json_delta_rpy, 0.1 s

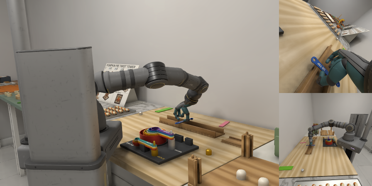R 435 -339 31, 0 0 -100, 68 73 0, 17, tips 14 18 91, 14 60 92, 5 37 63. Base. Camera -932 -373 444, 97 17 -19, 16 -99 -6

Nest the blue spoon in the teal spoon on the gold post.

{"arm": {"position": {"x": 0.3, "y": 0.1, "z": -1.1}}}
